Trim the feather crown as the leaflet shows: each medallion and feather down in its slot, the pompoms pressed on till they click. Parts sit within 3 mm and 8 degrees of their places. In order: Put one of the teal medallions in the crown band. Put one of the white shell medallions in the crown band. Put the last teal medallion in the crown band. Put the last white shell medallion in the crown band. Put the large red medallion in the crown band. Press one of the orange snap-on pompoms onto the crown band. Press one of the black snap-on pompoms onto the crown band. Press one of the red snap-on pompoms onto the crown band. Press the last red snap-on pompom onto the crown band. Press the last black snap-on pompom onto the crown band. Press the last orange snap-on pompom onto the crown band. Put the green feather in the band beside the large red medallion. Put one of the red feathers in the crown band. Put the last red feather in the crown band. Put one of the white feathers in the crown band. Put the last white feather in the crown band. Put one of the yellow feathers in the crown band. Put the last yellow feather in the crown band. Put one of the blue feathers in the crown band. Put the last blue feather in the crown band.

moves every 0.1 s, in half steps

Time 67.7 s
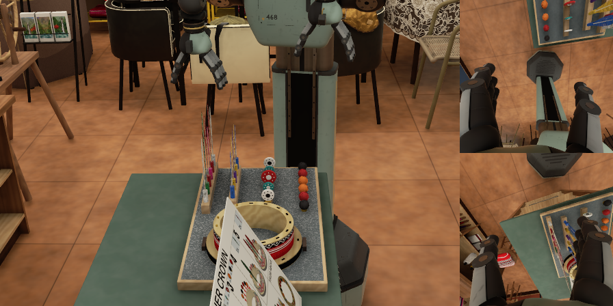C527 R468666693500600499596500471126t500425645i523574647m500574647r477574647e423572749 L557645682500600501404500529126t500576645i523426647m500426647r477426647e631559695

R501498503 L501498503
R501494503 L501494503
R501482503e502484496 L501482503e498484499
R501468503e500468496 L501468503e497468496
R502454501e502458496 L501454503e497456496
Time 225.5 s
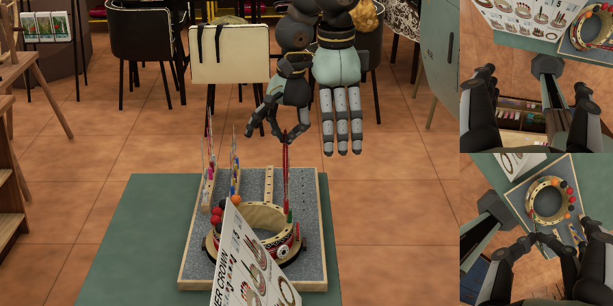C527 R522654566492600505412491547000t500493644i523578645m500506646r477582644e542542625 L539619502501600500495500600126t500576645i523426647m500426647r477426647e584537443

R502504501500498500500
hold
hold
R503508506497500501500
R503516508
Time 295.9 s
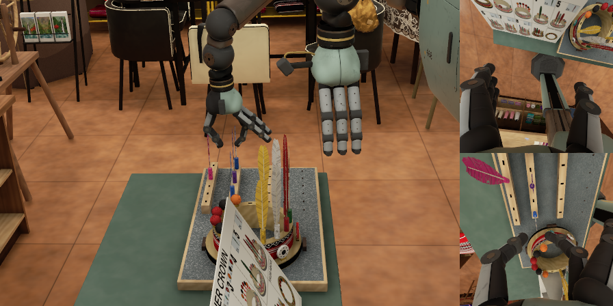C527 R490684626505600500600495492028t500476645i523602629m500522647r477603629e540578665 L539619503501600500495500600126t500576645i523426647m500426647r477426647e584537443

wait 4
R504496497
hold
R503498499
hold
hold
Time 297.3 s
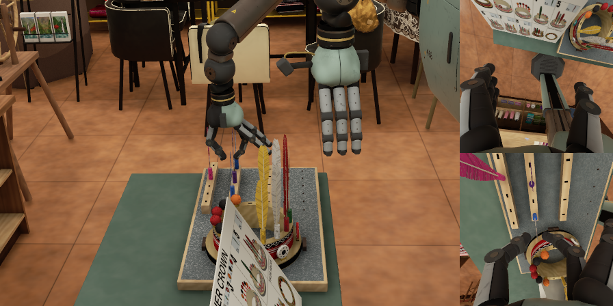C527 R490694625505600500600495492016t500483645i523602629m500516647r477603629e538583663 L539619503501600500495500600126t500576645i523426647m500426647r477426647e584537443

R504516502t500506500m500495500
Rt500506500m500495500
R503500499t500506500m500495500
Rt500506500m500495500
Rt500506500m500495500
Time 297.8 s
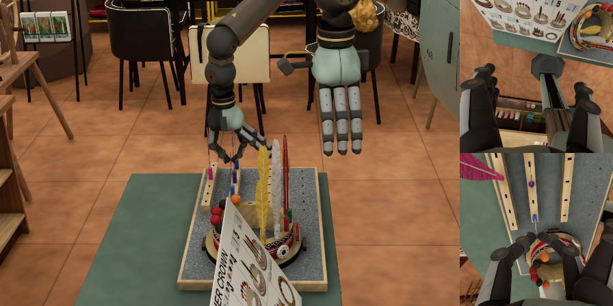C527 R490695625505600500600495492001t500491645i523602629m500510647r477603629e538584663 L539619503501600500495500600126t500576645i523426647m500426647r477426647e584537443

Rm500495500
Rt500505497m500492496
R502494501t500514492i500495504m500478487r500497503
R502478501t500522486i500494505m500466477r500494505
R503460499t500524485i500494505m500465475r500493506
R504448500500492500500i500494505m500465476r500494505
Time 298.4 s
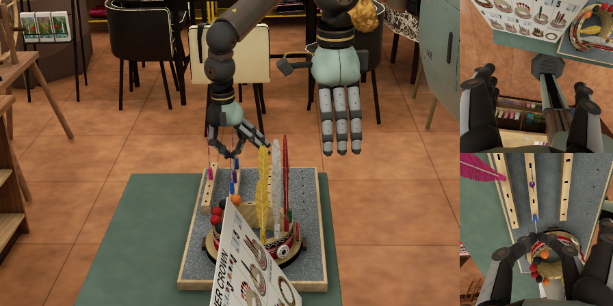C527 R490691625505600500600495492000t500493644i523597634m500507646r477598633e539582664 L539619503501600500495500600126t500576645i523426647m500426647r477426647e584537443

R504438500498484499500t500523486i500493505r500494505
R503426499499474497500i500493505r500493505
R501416498501468498500i500493504
R503414495501466498500i500493504e506446488
R506424489501468498500i500493504r500497502e505448482
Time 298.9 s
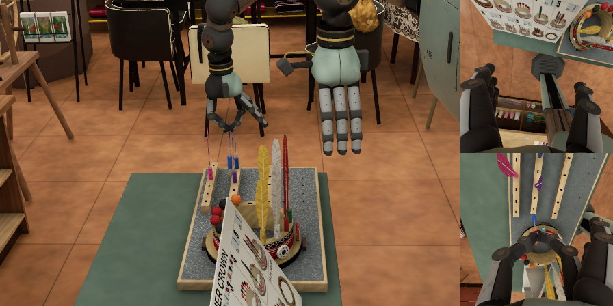C527 R490671625505600501598495517000t500494644i523587640m500507646r477590639e542570665 L539619503501600500495500600126t500576645i523426647m500426647r477426647e584537443

R506434480501472498500i500493504r500497502e501460480
R507442474501474498500i500493503
R506454467500476500500
R505464460500476500500
R508474450501476498500
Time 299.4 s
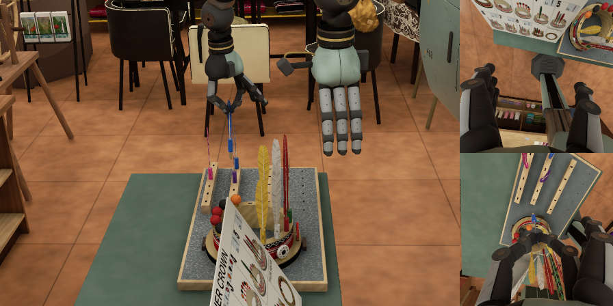C527 R491657617505600503591494541000t500494644i523578645m500507646r477587641e542561659 L539619503501600500495500600126t500576645i523426647m500426647r477426647e584536443

R510482442501476498500
R511494431500472500500
R510506424500468500500
R510516420501466498500
R512520416501464498500e474502428
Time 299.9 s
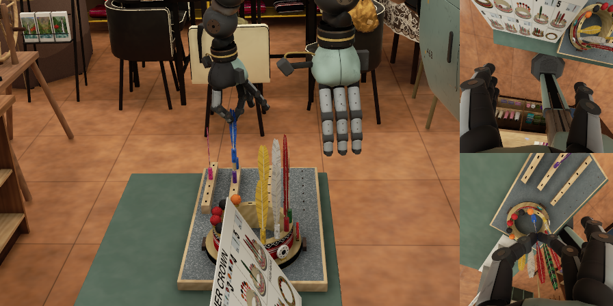C527 R493656598506600505576492564000t500494644i523578645m500507646r477587641e536559646 L539619503501600500495500600126t500576645i523426647m500426647r477426647e584536443

R514524413500462500500e476502424
R513524414500462500500
R512524412498462499500
R512524416500464500500
R512524416500464500500
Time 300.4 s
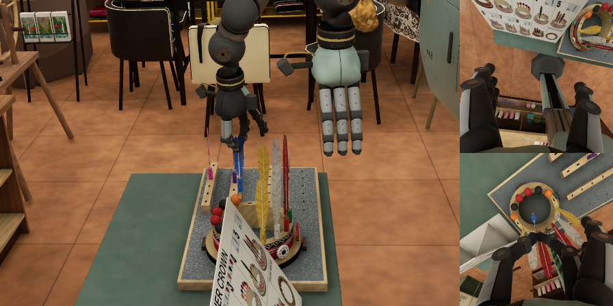C527 R496663574504600508548491587000t500494644i523578645m500507646r477587641e531561626 L539619502501600500495500600126t500576645i523426647m500426647r477426647e584536443

R512526416500462500500
R514526422500464500500
R511526431500468500500
R507528456500478500500
R506528480499486502500
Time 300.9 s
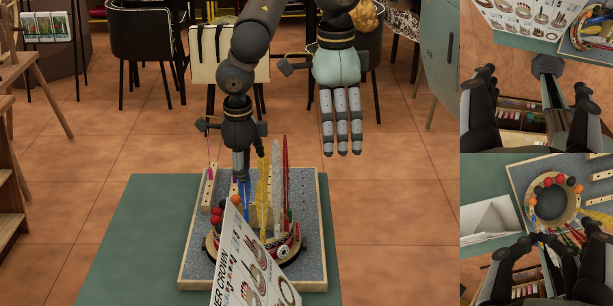C527 R499671555503599510520490597000t500494644i523578645m500507646r477587641e530566606 L539619502501600500495500600126t500576645i523426647m500426647r477426647e584536443

R502518496
hold
hold
hold
R504498500500498500500
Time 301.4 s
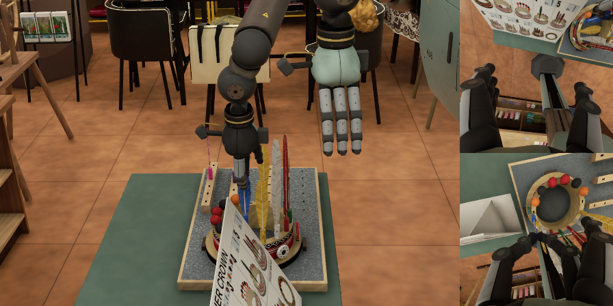C527 R498674554501600509518491598000t500494644i523578645m500507646r477587641e529567606 L539619502501600500495500600126t500576645i523426647m500426647r477426647e584537443

hold
R502502505
R502512513497500501500
R503518515496500500500
R502514510
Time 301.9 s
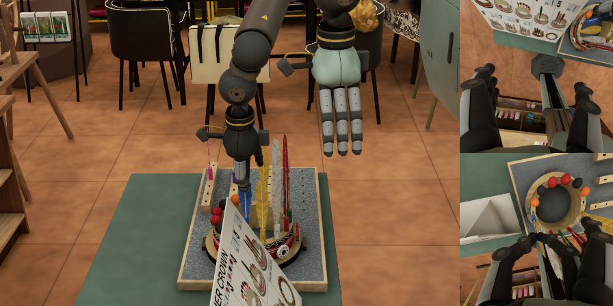C527 R499676555501600508517492598000t500494644i523578645m500507646r477587641e529568608 L539619502501600500495500600126t500576645i523426647m500426647r477426647e584536443

R501512503
R502512501
R504510502
R504508502
R503508504
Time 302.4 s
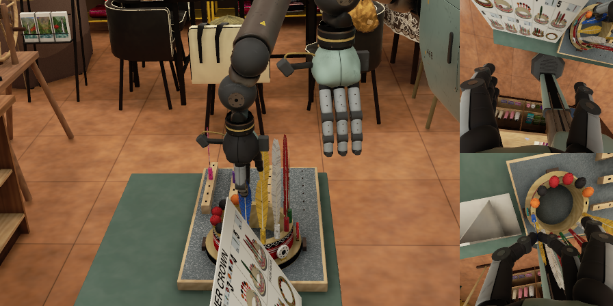C527 R499679555502600508517492598000t500494644i523578645m500507646r477587641e528571608 L539619502501600500495500600126t500576645i523426647m500426647r477426647e584537443

R501508503
R501506503
hold
hold
hold
R504498502
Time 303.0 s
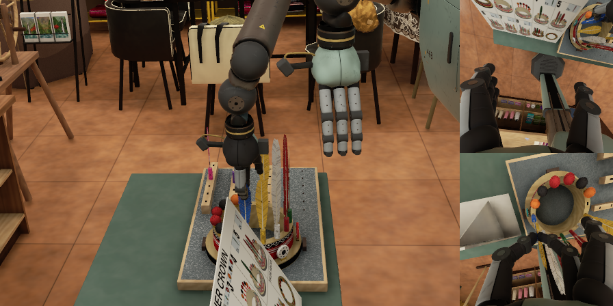C527 R499681555502600508517492598000t500494644i523578645m500507646r477587641e528572608 L539619502501600500495500600126t500576645i523426647m500426647r477426647e584537443

hold
R503498504
hold
R503500504
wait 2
R504506502
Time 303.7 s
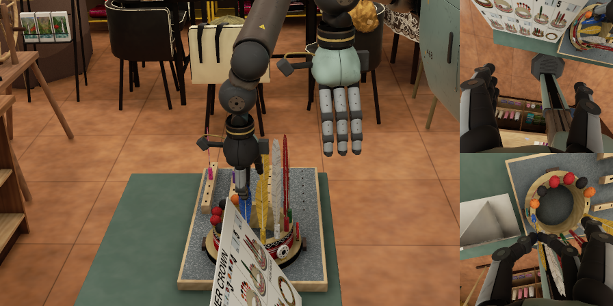C527 R499681556502600508517492598000t500494644i523578645m500507646r477587641e528572608 L539619502501600500495500600126t500576645i523426647m500426647r477426647e584537443

R504512502
R501514503
R501512503
R504510502
R504506502
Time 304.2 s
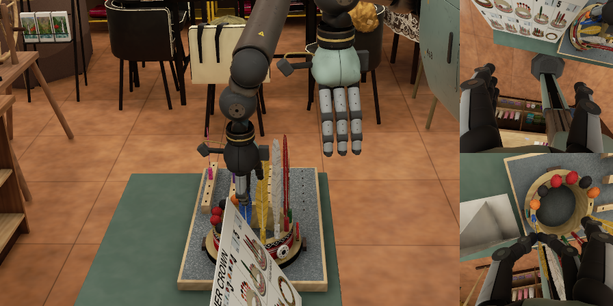C527 R499685556502600508517492598000t500494644i523578645m500507646r477587641e527574607 L539619502501600500495500600126t500576645i523426647m500426647r477426647e584537443

hold
R503502504
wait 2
R503500504t500512494m500480490
R503498504t500499500m500499500
Rm500501500
R504496502
Rt500500499m500500499
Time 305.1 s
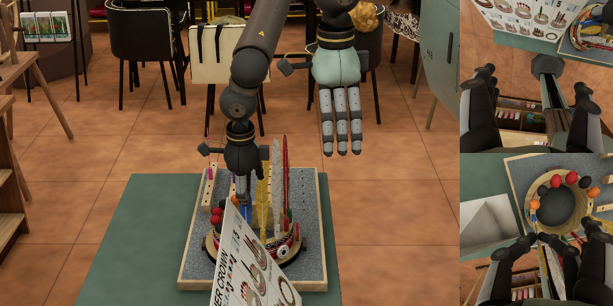C527 R499685556502600508517492598000t500492644i523578645m500510647r477587641e527574607 L539619502501600500495500600126t500576645i523426647m500426647r477426647e584537443

Rt500499500i500502499m500500499r500501499
R501498503t500494500i500503499m500504500r500502499
Rt500490500i500513493m500507500r500509494
Ri500517490r500509493
Rt500495500i500516490m500503500r500506495
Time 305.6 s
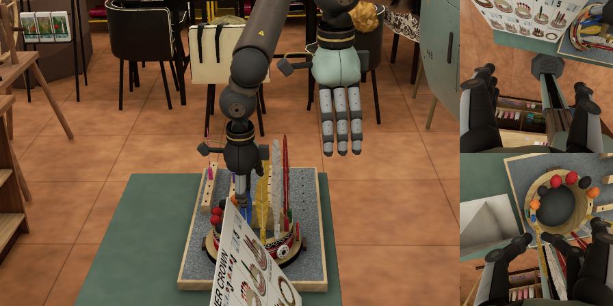C527 R499685556502600508517492598015t500483644i523592637m500516646r477594637e527574607 L539619502501600500495500600126t500576645i523426647m500426647r477426647e584537443

R504486502t500497501i500512492m500502501r500504497
R504462502t500495501i500507494m500504501r500505496
R503440504500504500500t500494500i500504497m500505500
R502430505500510500500t500495500i500502498r500504497
R502430513500516500500i500504496m500503500r500504497e511458513
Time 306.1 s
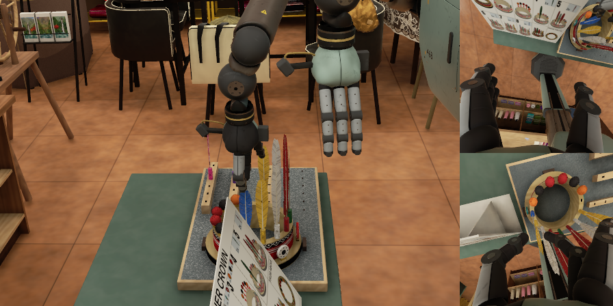C527 R499671556502600507522493597026t500477645i523600632m500521646r477597635e529567610 L539619502501600500495500600126t500576645i523426647m500426647r477426647e584537443

R502438522500520500500r500504497
R501448532500522500500r500504496
R499456545500522500500r500504496
R499468558500522500500
R500480570500524500500
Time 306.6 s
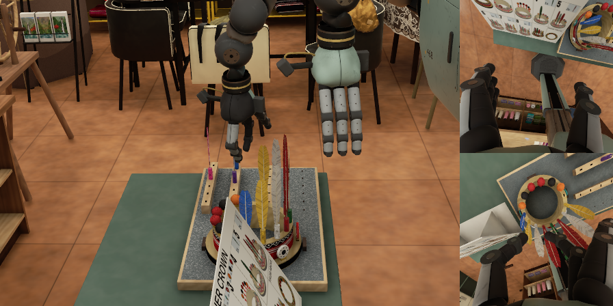C527 R498660567503600507541493591028t500477645i523600632m500522647r477602630e531559620 L539619502501600500495500600126t500576645i523426647m500426647r477426647e584536443

R499494579500526500500
R499504583500528500500
R497514591500530500500
R496520602500534500500
R497524609500538500500e518518582
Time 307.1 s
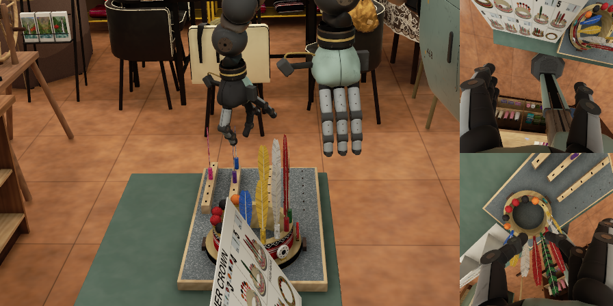C527 R497662589504600505563493577028t500477645i523600632m500522647r477602629e534561641 L539619502501600501495500600126t500576645i523426647m500426647r477426647e584536443

R497524609499538502500e523516577
R497524609499538502500
R497524609500536500500
R498524607500536500500
R496524606500538500500
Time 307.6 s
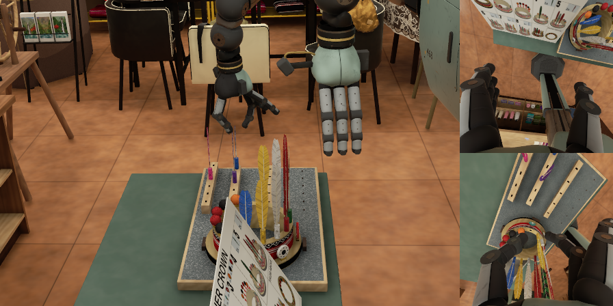C527 R496670622505600502588494547028t500477645i523600632m500522647r477602629e542567663 L539619503501600500495500600126t500576645i523426647m500426647r477426647e584537443

R497524605500538500500
R498526607501536503500e531518548
R498524607501536503500
R497522605500538500500
R498524603500536500500
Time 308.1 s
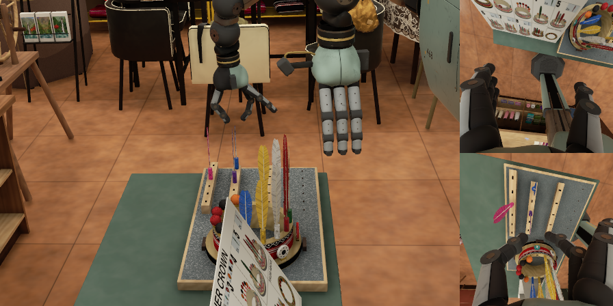C527 R494677651506600500599494513028t500477645i523600632m500522647r477602629e551573677 L539619503501600500495500600126t500576645i523426647m500426647r477426647e584537443

R497524596502534501500e522536532
R498526578502530501500e517536524
R501528550501522503500
R500520525501512503500
hold
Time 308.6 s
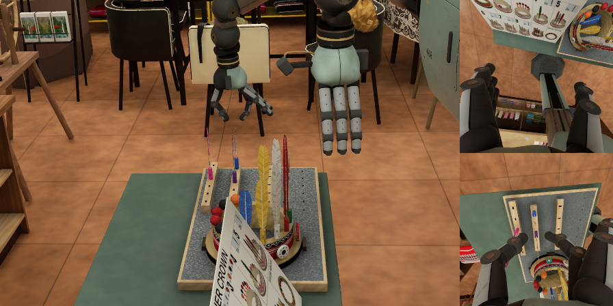C527 R493684667505600499600495492028t500477645i523600632m500522647r477602629e555581683 L539619503501600500495500600126t500576645i523426647m500426647r477426647e584537443

R503500499
hold
hold
hold
hold
R500496496
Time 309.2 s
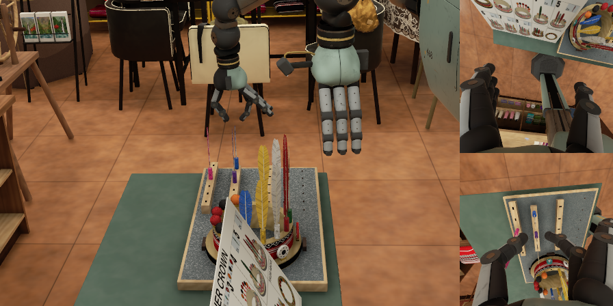C527 R493684667505600500600495493028t500477645i523600632m500522647r477602629e555581683 L539619503501600500495500600126t500576645i523426647m500426647r477426647e584537443

hold
hold
hold
hold
R504516500t500503500i500503497m500496500
R504536500t500505500m500495500
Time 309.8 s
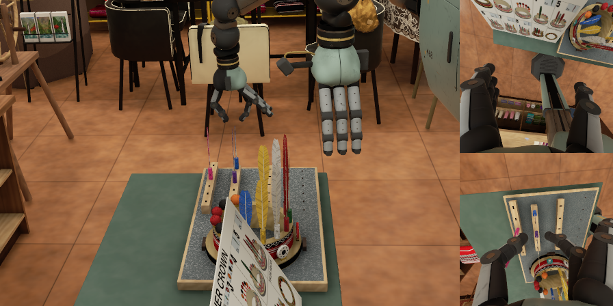C527 R493685666505600500600495493027t500477645i523599632m500521647r477602629e555581683 L539619503501600500495500600126t500576645i523426647m500426647r477426647e584537443

R503544499m500495500e488534494
R503540499t500505500m500494500e489532494
R504528500t500505500m500495500e492522494
R504516497t500505500m500494500
Rt500505500m500494500
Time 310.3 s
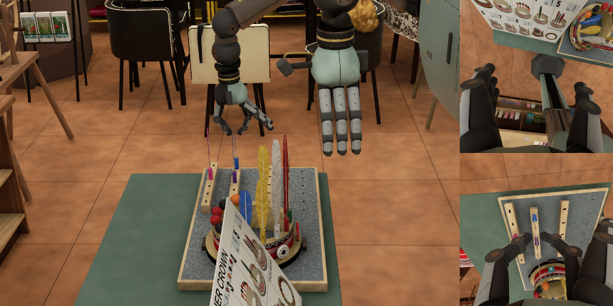C527 R494695667505600500600495493013t500483645i523599632m500514647r477602629e554587683 L539619503501600500495500600126t500576645i523426647m500426647r477426647e584537443

Rt500505500m500494500
R503498499t500505500m500494500
Rt500505500m500494500
Rt500505500
Rt500505498i500503497m500491496r500500501
